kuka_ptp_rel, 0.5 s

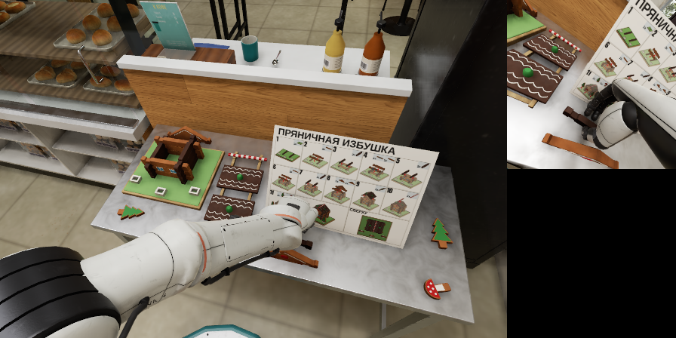R joints 46 12 128 43 19 -70, 453 -313 36, -9 5 -99, 91 -40 -10, 24, tips 21 44 176, 34 89 178, 9 89 177, -14 57 94, -30 56 84. Torso joints 528. Base. Camera 95 -279 837, 60 5 -80, -3 -100 -9

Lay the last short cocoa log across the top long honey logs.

PTP_REL {A1 -0.02, A2 0.81, A3 0.04, A4 1.73, A5 -0.44, A6 -1.62}
GRIP(12.8)
SET_thumb({thumb_x 0.1, thumb_y 2.5, thumb_z 0.0})
SET_index({index_x 0.0, index_y -3.9, index_z 0.1})
SET_middle({middle_x 0.0, middle_y -3.7, middle_z 0.0})
